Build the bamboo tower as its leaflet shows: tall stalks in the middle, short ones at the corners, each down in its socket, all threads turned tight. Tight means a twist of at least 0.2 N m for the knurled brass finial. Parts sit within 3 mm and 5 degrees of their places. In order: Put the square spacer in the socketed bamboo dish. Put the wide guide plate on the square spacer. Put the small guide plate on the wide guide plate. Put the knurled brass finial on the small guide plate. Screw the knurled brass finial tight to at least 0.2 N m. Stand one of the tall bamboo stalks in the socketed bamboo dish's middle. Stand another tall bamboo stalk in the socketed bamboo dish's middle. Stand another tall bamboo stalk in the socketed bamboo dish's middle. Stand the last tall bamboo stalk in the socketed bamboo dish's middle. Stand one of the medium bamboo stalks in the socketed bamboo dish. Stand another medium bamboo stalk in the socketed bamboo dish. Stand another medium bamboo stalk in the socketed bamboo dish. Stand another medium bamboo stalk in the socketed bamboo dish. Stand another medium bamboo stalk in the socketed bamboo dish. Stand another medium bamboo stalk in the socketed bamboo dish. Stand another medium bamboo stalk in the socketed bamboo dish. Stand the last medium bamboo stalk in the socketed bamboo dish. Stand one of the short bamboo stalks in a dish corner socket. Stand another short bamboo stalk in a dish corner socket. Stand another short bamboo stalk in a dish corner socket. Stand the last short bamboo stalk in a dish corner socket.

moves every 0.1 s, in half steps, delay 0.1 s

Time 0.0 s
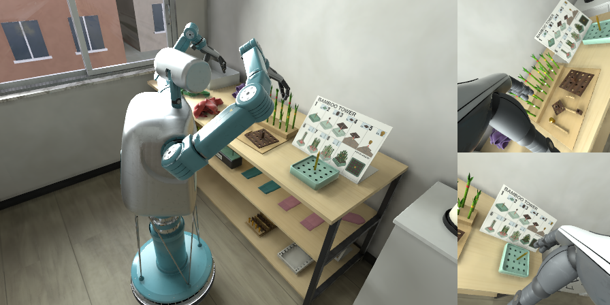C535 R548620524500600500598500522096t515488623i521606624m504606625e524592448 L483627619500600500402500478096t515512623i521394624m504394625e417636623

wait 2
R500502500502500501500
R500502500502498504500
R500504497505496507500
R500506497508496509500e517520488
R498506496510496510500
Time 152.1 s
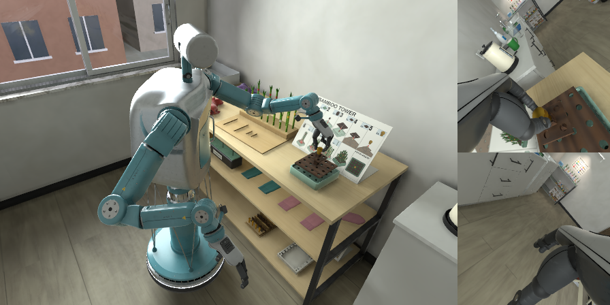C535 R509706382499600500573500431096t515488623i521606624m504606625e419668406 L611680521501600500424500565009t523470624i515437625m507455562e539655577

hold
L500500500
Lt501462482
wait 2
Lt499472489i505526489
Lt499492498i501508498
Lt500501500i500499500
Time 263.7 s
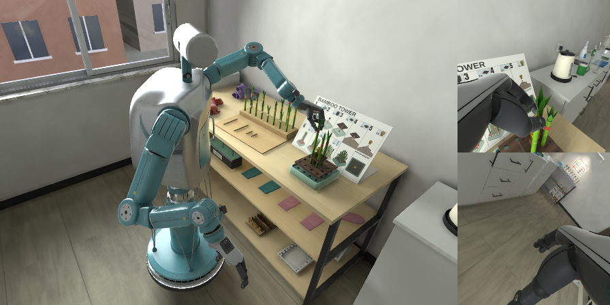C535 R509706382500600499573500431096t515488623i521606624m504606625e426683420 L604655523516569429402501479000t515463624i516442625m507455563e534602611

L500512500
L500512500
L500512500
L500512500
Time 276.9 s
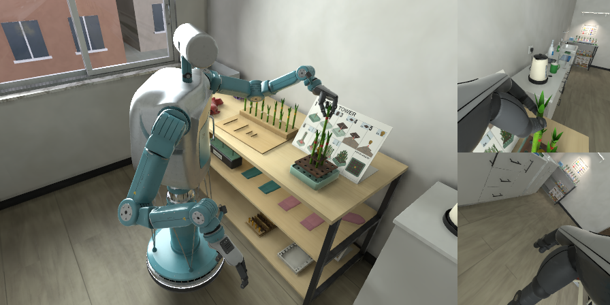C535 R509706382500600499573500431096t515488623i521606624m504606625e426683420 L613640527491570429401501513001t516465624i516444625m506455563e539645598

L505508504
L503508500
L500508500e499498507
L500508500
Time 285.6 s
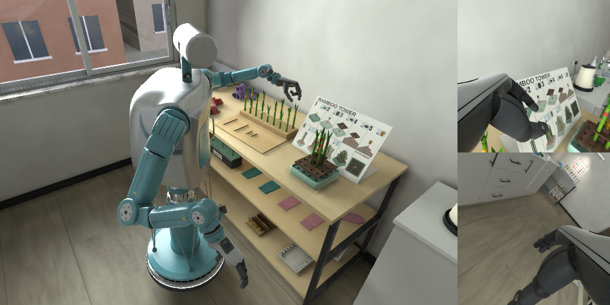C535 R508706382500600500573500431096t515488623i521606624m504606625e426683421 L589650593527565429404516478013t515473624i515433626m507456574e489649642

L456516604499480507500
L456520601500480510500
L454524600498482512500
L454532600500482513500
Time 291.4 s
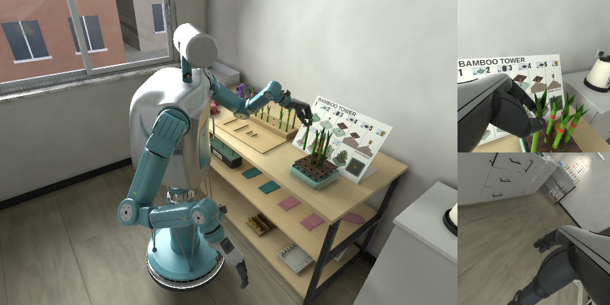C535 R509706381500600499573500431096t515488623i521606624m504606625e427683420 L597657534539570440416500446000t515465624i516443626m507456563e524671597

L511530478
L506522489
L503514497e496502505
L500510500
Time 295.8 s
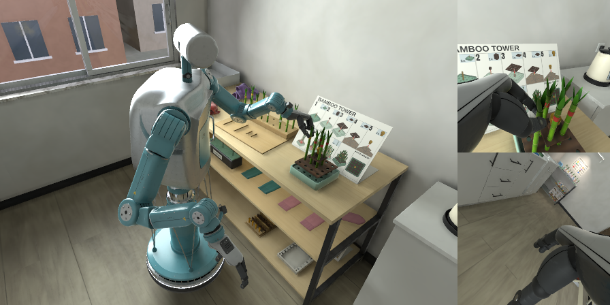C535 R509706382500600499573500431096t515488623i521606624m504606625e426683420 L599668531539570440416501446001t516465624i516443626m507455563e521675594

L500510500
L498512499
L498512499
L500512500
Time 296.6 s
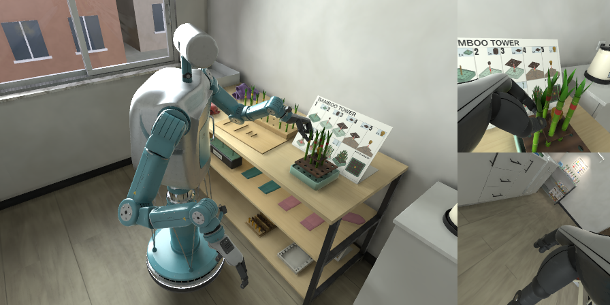C535 R509706382500600499573500431096t515488623i521606624m504606625e426683420 L599673531539570440416501446001t516465624i516443626m507455563e519677595

L500512500
L500510500
L500510500
L498512499
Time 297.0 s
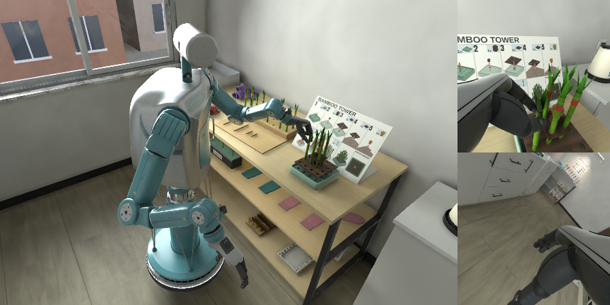C535 R509706382500600499573500431096t515488623i521606624m504606625e426683420 L599675531539570440416501446001t516465624i516443626m507455563e517678595

L498512499
L498512499
L498512499
L498512499501500498500
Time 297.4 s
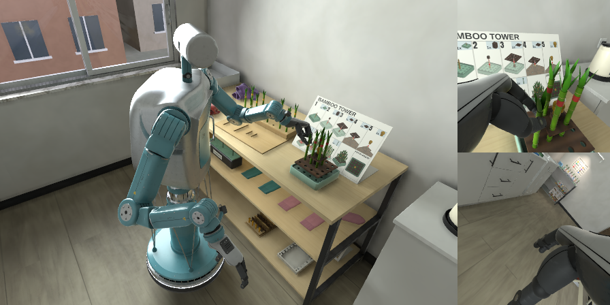C535 R509706382500600499573500431096t515488623i521606624m504606625e426683420 L599678530539570440416501446001t516465624i516443626m507455563e516679595

L498510499
L498510499501500498500
L498512499501500498500
L498512499503500500500e499500504
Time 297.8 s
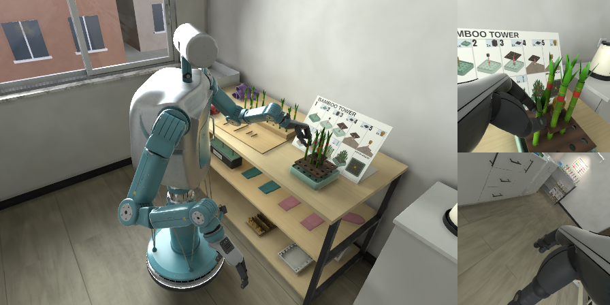C535 R509706382500600499573500431096t515488623i521606624m504606625e426683420 L598680530539570441416502446001t516465624i516443626m507455563e515680595

L500508497e502498504
hold
hold
L500500500
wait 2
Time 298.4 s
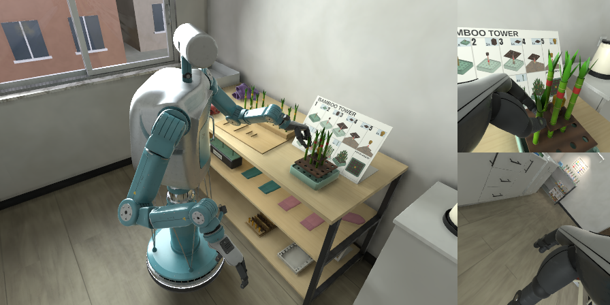C535 R509706382500600499573500431096t515488623i521606624m504606625e426683420 L598681530539571441416503446001t516465624i516443626m507455563e515679595

hold
Lt500490497i502512496
hold
Lt500494498i501507497
Lt500499500i500501500
Lt500501500i499499500
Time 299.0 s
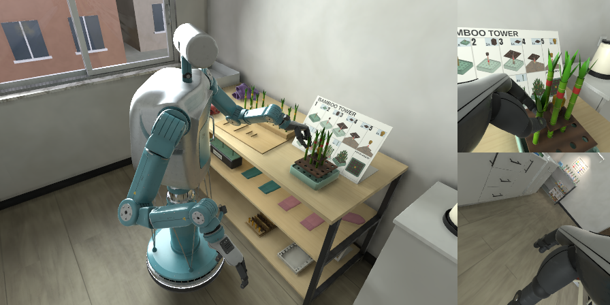C535 R509706382500600499573500431096t515488623i521606624m504606625e426683420 L598681530539571441416503446001t516465624i517444626m507455563e515679595

Lt501501500i500498500
Lt500502500i500498500
Lt500503500i500497500
Lt500507500i499492500m500501503
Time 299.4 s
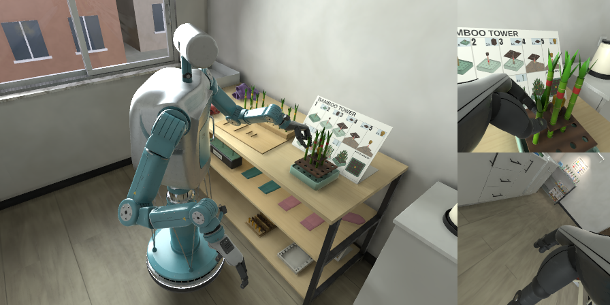C535 R509706382500600499573500431096t515488623i521606624m504606625e426683420 L598681530539571441416502446004t516467624i516441626m507455563e515679595

Lt500505500m500502504
Lm500501507
Li500499500m500500504
Lm500500503
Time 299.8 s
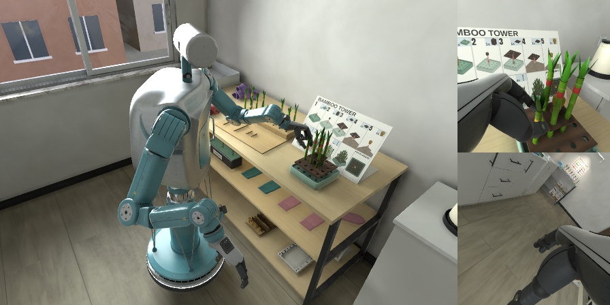C535 R509706382500600499573500431096t515488623i521606624m504606625e426683420 L598681530539571441416503446012t516472624i515434626m507457566e515679595

Lm499500502
L498496506
L491488514m500500502
L485478524m500500502
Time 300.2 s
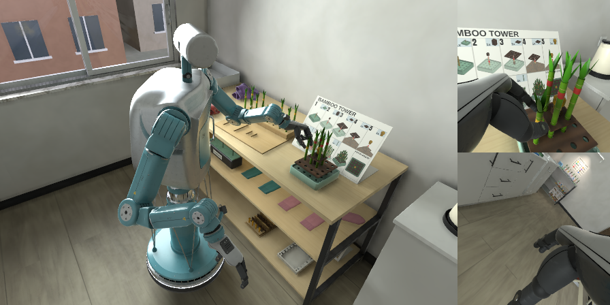C535 R509706382500600499573500431096t515488623i521606624m504606625e426683420 L598681531539571441416502446013t516473624i516434626m506457571e515679596

L478468536m500500502
L474460554500498500500m500500502
L472460575500494503500
L470464592501492506500
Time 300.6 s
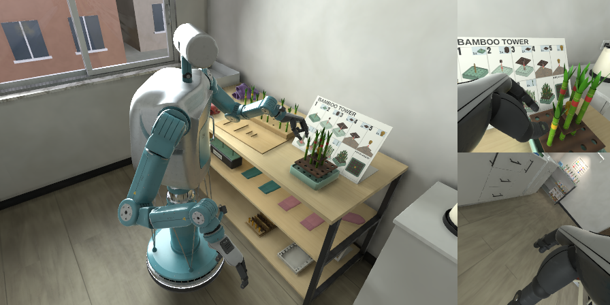C535 R509706382500600499573500431096t515488623i521606624m504606625e426683420 L593674540540571442416503445012t516473624i516434626m506457573e513678602

L473474602501490508500m500499501e472472575
L474482606501488508500
L476490607502488507500
L476494607502488507500
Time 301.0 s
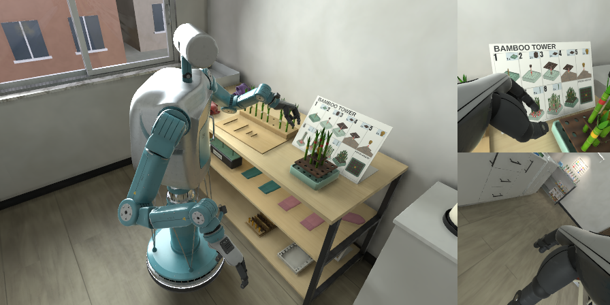C535 R509706382500600499573500431096t515488623i521606624m504606625e426683420 L587669562541573445421498439013t516473624i516434626m506456574e507673617

L475498609501486506500
L472498609502486504500
L466496607500486503500
L465490606502486501500
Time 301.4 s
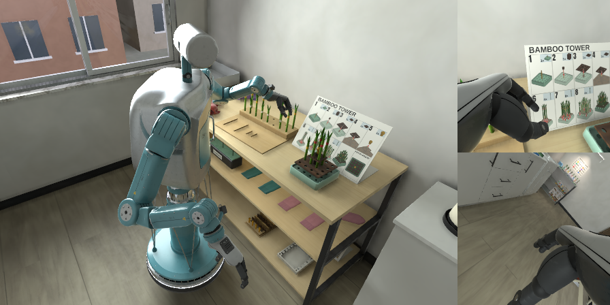C535 R509706382500600500573500431096t515488623i521606624m504606625e426683420 L581668585544575450427496431013t516473624i516434626m506456574e493667631

L470484605503486500500
L474482606501486498500
L475488609500486497500
L476498610499486494500
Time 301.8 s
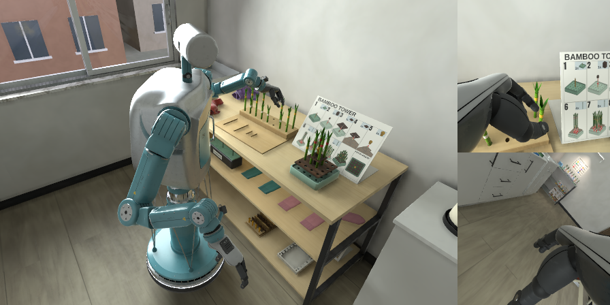C535 R509706382500600500573500431096t515488623i521606624m504606625e426683420 L574665607549574454434497425013t516473624i516434626m506456574e477664637

L478512609499486494500e442520486
L486524605499488494500
L498530600499488494500
L514534587499488494500
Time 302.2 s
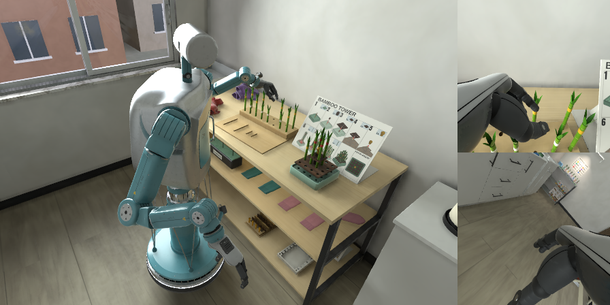C535 R508706382500600500573500431096t515488623i521606624m504606625e426683420 L571668630556572458441499419013t516473624i516434626m506456574e465668634

L530538558501490496500
L535536529501492498500
L530528507
L519518495
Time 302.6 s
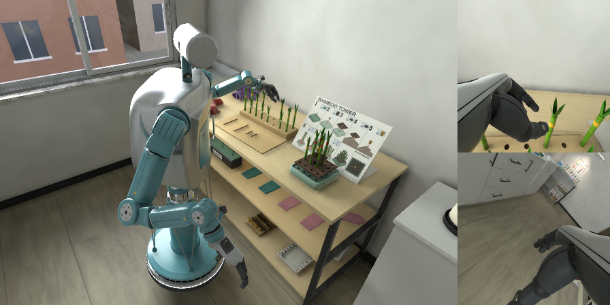C535 R509706382500600499573500431096t515488623i521606624m504606625e426683420 L577675641559571462446500416013t516473624i516434626m506456574e466670632

hold
hold
L500500500
hold
L505506497
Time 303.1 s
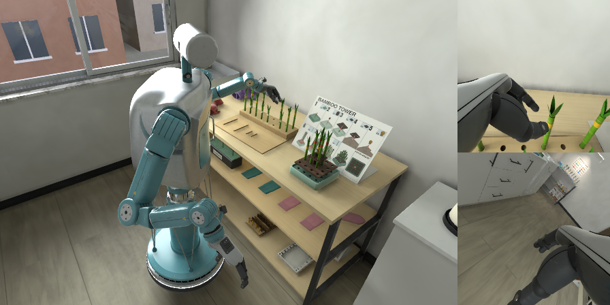C535 R509706382500600499573500431096t515488623i521606624m504606625e427683420 L578677641560571462446500416013t516473624i516434626m506456574e468671632

L517516488
L527524483
L527526483
L520520488
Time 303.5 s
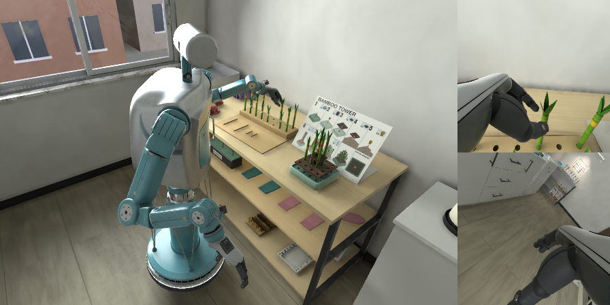C535 R509706382500600499573500431096t515488623i521606624m504606625e427683420 L582680638560571462446500416013t516473624i516434626m506456574e471672631

hold
L503502497
hold
L500500500
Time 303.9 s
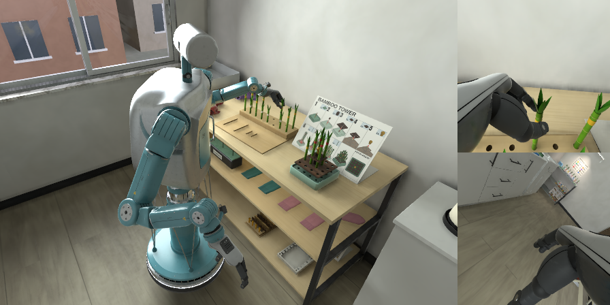C535 R509706382500600499573500431096t515488623i521606624m504606625e427683420 L584682637560571462446500416013t516473624i516434626m506456574e473673630

Lt500496500i500506500
L499500502t500495500
Li500507500
Lt499496500i500507500
Lt500496500i501507500
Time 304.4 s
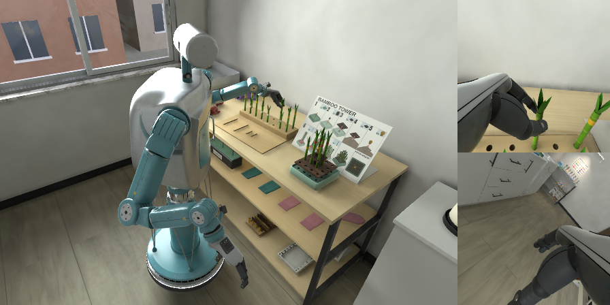C535 R509706382500600499573500431096t515488623i521606624m504606625e427683420 L584682637560571462446500416006t516469624i516440626m506456574e472673630

Lt500496500i501507499
Lt500498499i501505498
Lt500494498i501508497m500500498
Lt501489496i502511496m500500497
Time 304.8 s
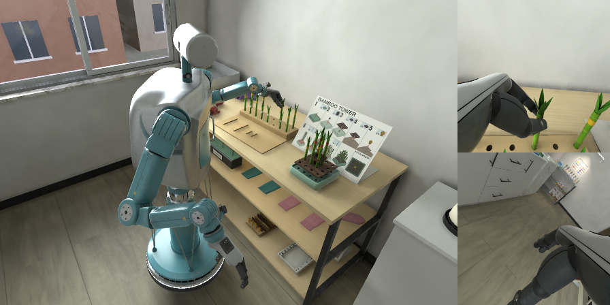C535 R509706382500600499573500431096t515488623i521606624m504606625e426683420 L584682637560571462446500416002t515468625i516444626m506456574e472673630

Lt501488496i502511496m500500497
Li502512496m500500497
Lm500500497
Lm500500497
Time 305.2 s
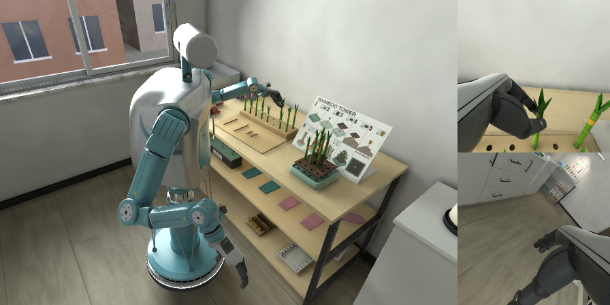C535 R509706382500600499573500431096t515488623i521606624m504606625e426683420 L584682637560571462446500416001t515466624i516445626m506456571e472673630

Lm500500497
hold
Lm500500497
L500494500
L500482500e500490510
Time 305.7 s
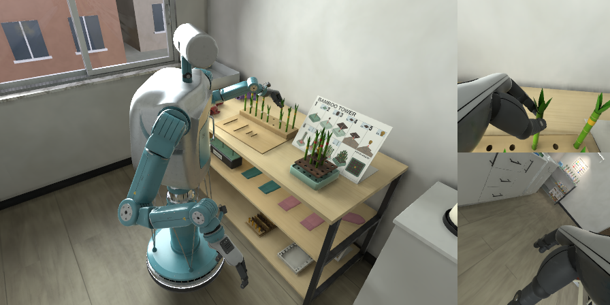C535 R509706382500600499573500431096t515488623i521606624m504606625e427683420 L584682637560571462446500416001t515466624i516445626m507456566e472673630

L500464500t502489497m500500497e503482515
L498444499
L491428492498504499500
L472422477500510497500
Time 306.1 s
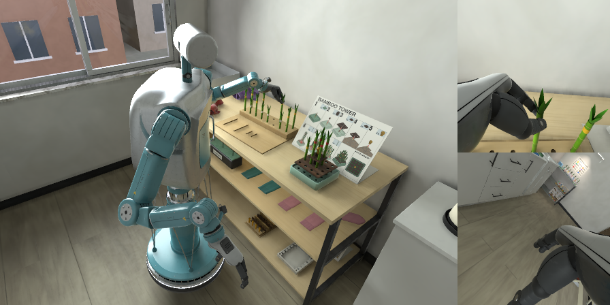C535 R509706382500600499573500431096t515488623i521606624m504606625e426683420 L584673637560571462446500416001t515467624i516445626m507456563e474669633

L455426457501516496500
L444438438499522494500
L450450422499526494500
L469460409499528494500
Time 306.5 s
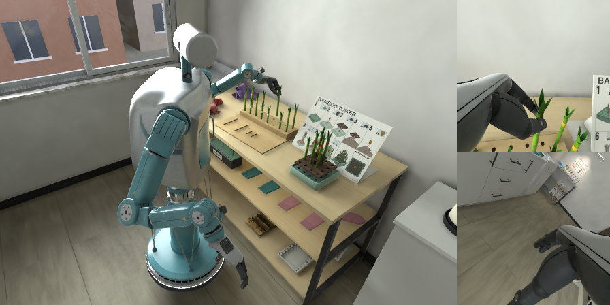C535 R509706382500600499573500431096t515488623i521606624m504606625e426683420 L574658626557568455436502423001t515467624i516445626m507456563e470667635

L495468400501528496500e517484511
L524476398501530496500e540470520
L548482402500530497500
L559488406500530497500
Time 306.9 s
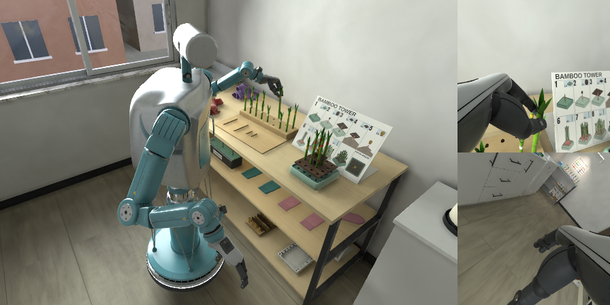C535 R508706382500600499573500431096t515488623i521606624m504606625e427683420 L575652605549567444422506438001t515467624i516445626m507456563e473664637

L564492407500528497500
L567494410500528497500
L570498412501528498500e590472486
L573500415501526498500
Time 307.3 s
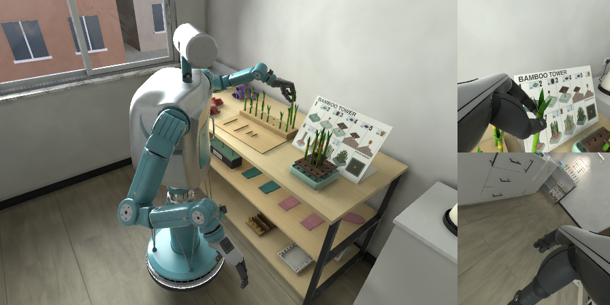C535 R508706382500600499573500431096t515488623i521606624m504606625e427683420 L588650586537567436411507455001t515467624i516445626m507456563e490653640

L574502411501526498500
L574504408502528501500
L572504407502528504500
L572506407502526504500
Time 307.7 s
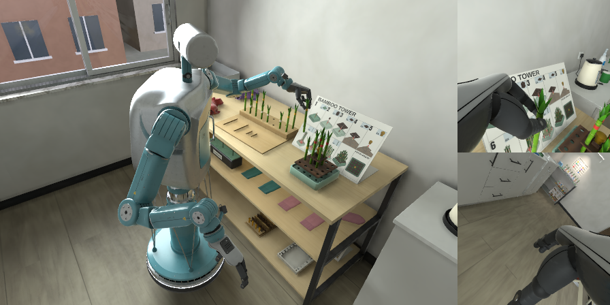C535 R509706382500600499573500431096t515488623i521606624m504606625e427683420 L603651567523569431404506474001t515467624i516445626m507456563e510655630

L572510407502526504500
L571514405502526504500
L565518406502524504500
L555524405502520504500
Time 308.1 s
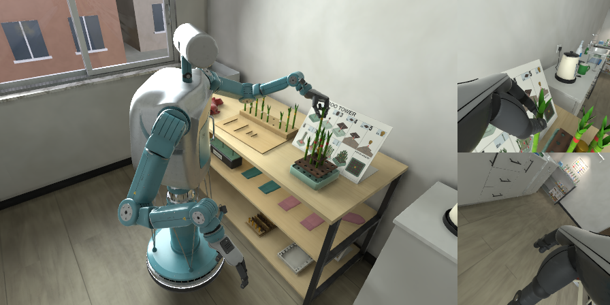C535 R509706382500600499573500431096t515488623i521606624m504606625e427683420 L617653548506570429400502493001t515467624i516445626m507456563e529654611

L543528411502516501500
L525532422500510500500
L510532441500506500500
L502526457
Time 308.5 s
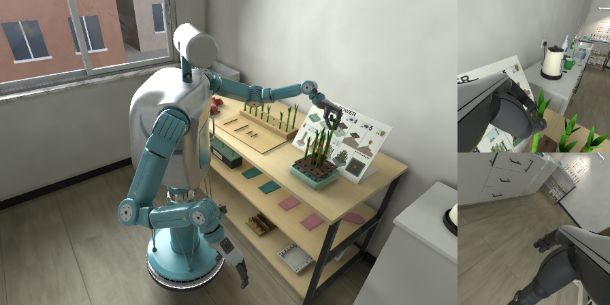C535 R509706381500600499573500431096t515488623i521606624m504606625e427683420 L625659531497570429400500504001t515467624i516445626m507456563e538650594

L499518473
L500512487
L500510497
L500508500
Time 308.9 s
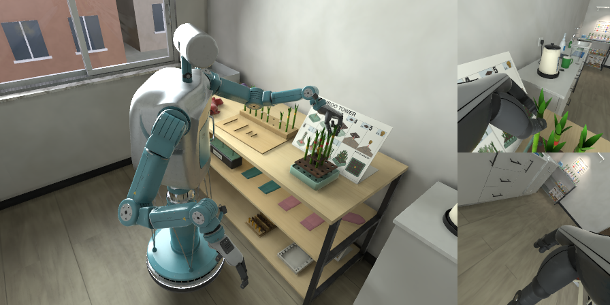C535 R509706382500600499573500431096t515488623i521606624m504606625e426683420 L625663526497570429400500504001t515467624i516445626m507456563e538652590

L500506500
hold
Lt503488497i502511496m500499500
hold
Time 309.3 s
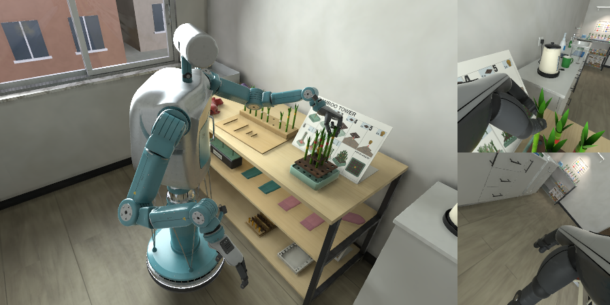C535 R509706382500600499573500431096t515488623i521606624m504606625e426683420 L625664526497570429400500504001t515467624i516445626m507456563e538653590

hold
L500500500501500498500
L501504498
L503508497504500498500
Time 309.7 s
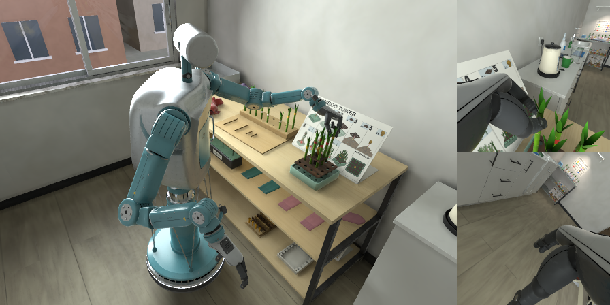C535 R509706382500600499573500431096t515488623i521606624m504606625e426683420 L625664526497571429400501504001t516466624i516445626m507455563e538653590

L503510497
L501508498
L500508500
L499508502
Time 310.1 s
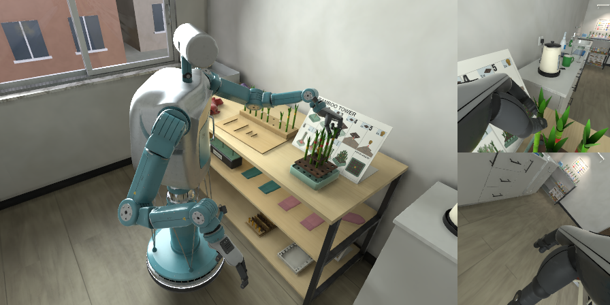C535 R509706382500600499573500431096t515488623i521606624m504606625e426683420 L625666526498572431400501504001t516466624i516445626m507455563e538653590

L500508500
L500506500
L500506500
L500508500
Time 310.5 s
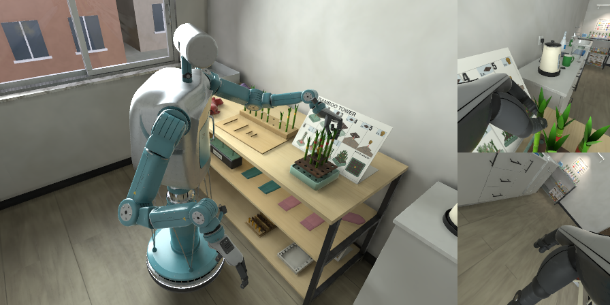C535 R509706382500600499573500431096t515488623i521606624m504606625e426683420 L625667526498572430400501504001t517466624i516445626m507455563e538653589

L500500500
Lt500489497
hold
hold
hold
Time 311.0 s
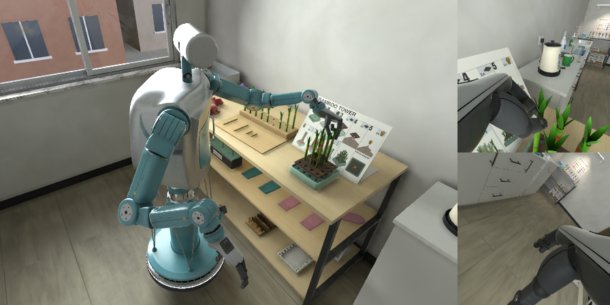C535 R509706382500600499573500431096t515488623i521606624m504606625e426683420 L625667526498572431400501504002t517466624i516445626m507455563e538654589

hold
L500492500
L500484500
L500484500
hold
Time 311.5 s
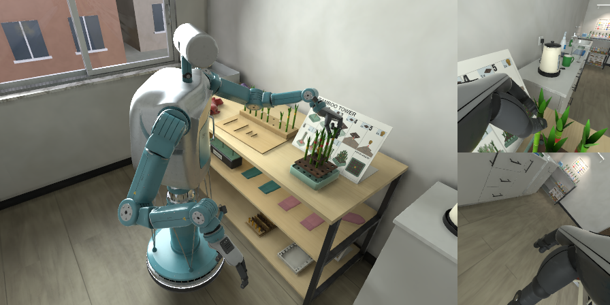C535 R509706382500600499573500431096t515488623i521606624m504606625e426683420 L625665526498572431400501504002t516466624i516445626m507455563e538653590

hold
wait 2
L503502500
L503504500
L501506498
